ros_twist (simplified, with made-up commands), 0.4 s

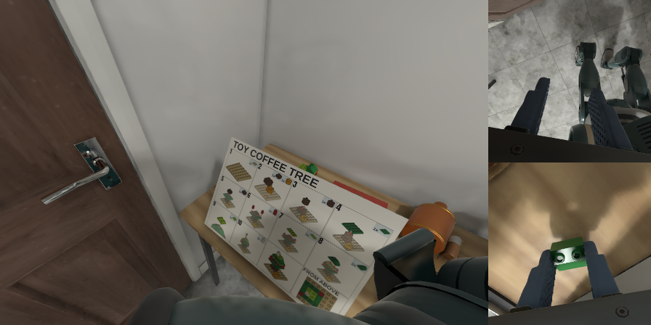R 6 -729 44, 1 1 -100, -5 -100 -1, 31. L 283 274 490, 0 -1 -100, -11 -99 1, 42. Base. Camera 108 -31 554, 71 -28 -65, -37 -93 0

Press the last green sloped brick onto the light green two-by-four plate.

right_twist: {linear: {x: 0.059, y: 0.027, z: 0.083}, angular: {x: -0.01, y: 0.00, z: 0.60}}
right_gripper: {position: 0.000}
left_twist: {linear: {x: 0.000, y: 0.000, z: 0.000}, angular: {x: 0.00, y: 0.00, z: 0.00}}
left_gripper: {position: 0.042}
cmd_vel: {linear: {x: 0.000, y: 0.000}, angular: {z: 0.000}}
